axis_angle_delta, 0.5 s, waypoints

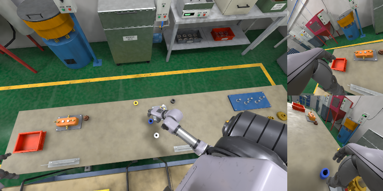R 294 -246 116, 0 18 -98, 100 2 0, 56, tips 15 11 124, 24 82 126, 5 82 125, -11 40 67, -27 38 60. L 592 425 359, 0 0 -100, -100 0 0, 96, tips 15 12 123, 26 -105 124, 5 -106 125, -16 -106 122, -40 -102 103. Base. Camera 201 -43 990, 28 -30 -91, -72 -69 0

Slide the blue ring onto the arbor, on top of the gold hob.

right position: -1.0 0.6 -4.7; rotation: -0.30 0.00 0.95 8.7; gripper: 5.5; thumb: 0.0 0.0 0.0; index: 0.0 0.0 0.0; middle: 0.0 0.0 0.0; ring: 0.0 0.0 0.0; little: 0.0 0.0 0.0
left position: 0.1 0.0 0.0; rotation: -0.92 -0.40 0.01 0.1
base: 0.0 0.0 0.0
